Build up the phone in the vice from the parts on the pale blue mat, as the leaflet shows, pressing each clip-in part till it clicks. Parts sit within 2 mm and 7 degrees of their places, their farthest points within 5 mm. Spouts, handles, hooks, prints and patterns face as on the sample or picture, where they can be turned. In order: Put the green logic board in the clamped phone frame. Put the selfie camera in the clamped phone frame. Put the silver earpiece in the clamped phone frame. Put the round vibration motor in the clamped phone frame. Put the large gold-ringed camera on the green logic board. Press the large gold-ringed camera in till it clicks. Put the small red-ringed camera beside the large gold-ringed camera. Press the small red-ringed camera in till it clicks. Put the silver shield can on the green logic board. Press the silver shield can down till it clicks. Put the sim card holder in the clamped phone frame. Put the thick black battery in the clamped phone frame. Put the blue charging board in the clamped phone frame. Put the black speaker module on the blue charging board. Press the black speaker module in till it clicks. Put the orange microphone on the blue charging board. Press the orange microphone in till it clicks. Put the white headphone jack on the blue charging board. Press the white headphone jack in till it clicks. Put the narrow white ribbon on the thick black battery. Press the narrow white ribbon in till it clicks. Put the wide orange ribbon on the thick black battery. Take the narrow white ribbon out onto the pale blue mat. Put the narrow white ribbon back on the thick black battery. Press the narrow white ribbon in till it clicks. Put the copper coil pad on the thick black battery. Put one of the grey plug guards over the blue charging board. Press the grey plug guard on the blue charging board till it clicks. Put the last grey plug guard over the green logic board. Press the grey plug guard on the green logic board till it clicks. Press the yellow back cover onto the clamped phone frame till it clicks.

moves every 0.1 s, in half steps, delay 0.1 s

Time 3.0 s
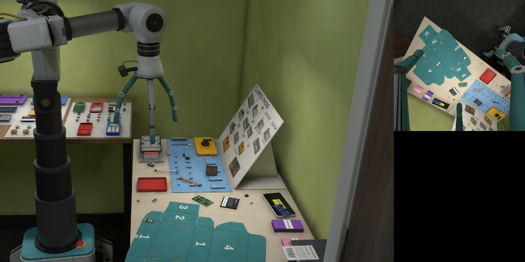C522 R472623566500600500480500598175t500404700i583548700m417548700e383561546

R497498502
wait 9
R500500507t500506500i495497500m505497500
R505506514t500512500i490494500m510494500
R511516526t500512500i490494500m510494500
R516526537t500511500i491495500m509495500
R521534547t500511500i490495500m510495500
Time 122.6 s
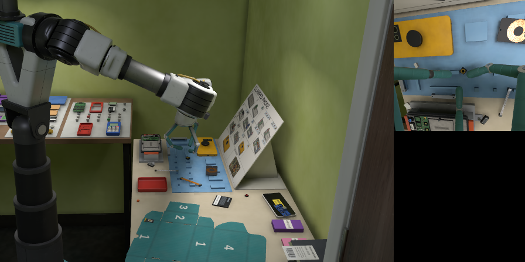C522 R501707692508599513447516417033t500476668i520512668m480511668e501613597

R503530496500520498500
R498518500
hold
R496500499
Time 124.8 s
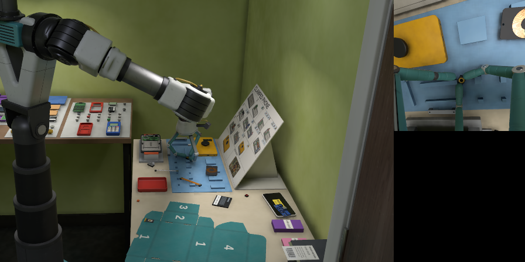C522 R503714693509599513444516419015t500487667i512507667m487507666e500616598

Rt500502499i497498498m503499500
Rt500502499
Ri496498498
hold
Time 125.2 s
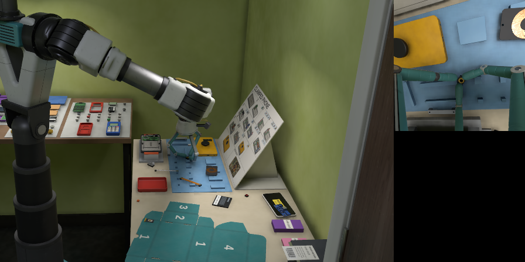C522 R503714693509599513444516419013t500489666i512506667m487506666e500616598

hold
R500492500m504499500
R498482500500498500500
R489468508500492500500
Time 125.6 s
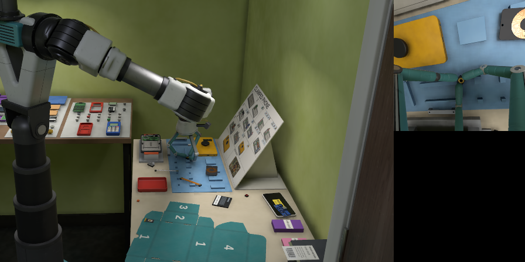C522 R503713693509599513444516419012t500490666i512505667m487506667e500615598

R475456518500482500500
R454456536500472498500
R436462547500464498500
R425468557500460500500
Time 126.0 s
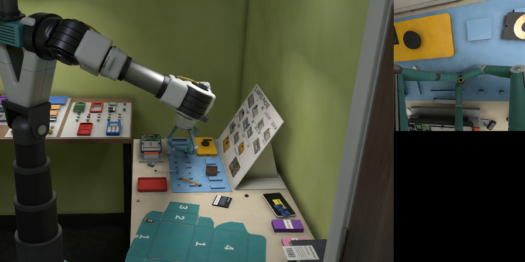C522 R498707697508599515454516413012t500490666i512505667m487506667e500614601

R420470563500458500500
R420472563500458500500
R420472563500456500500
R420476561500458500500
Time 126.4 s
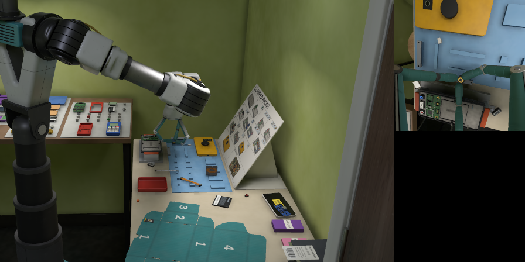C522 R484702708504599516478516404012t500490666i512505667m487506667e499615612

R424480561500458500500
R433496553500464500500
R447510541500470500500
R466520523500480500500
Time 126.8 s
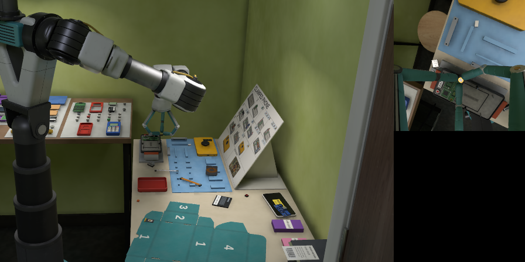C522 R471700719500599516503516401012t500490666i512505667m487506667e495617623

R482520509
R494514501
hold
R498500500
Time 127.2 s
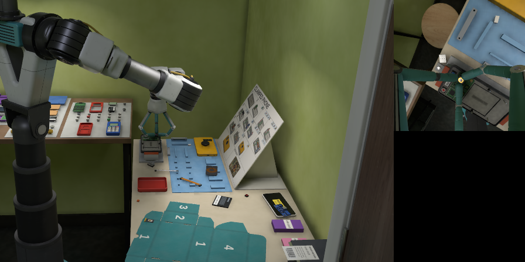C522 R468703721498599516509516402012t500490666i512505667m487506667e494618625

hold
hold
hold
hold
hold
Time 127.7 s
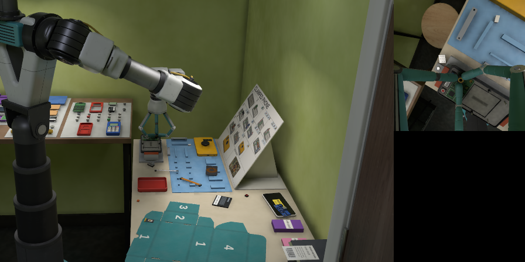C522 R468703721498599516509516402012t500490666i512505667m487506667e494618625

hold
R496498499500504500500
R496498499500508500500
hold
Ri496500499
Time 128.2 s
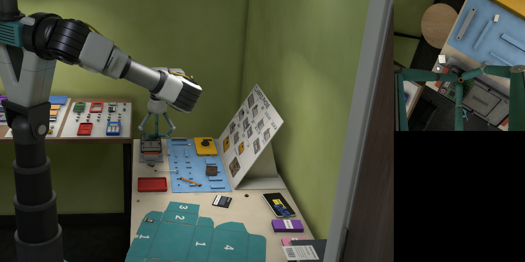C522 R468704721499599516506516402012t500490666i512505667m487506667e494618625

R496498499
R496500499
R496502499
R496504499
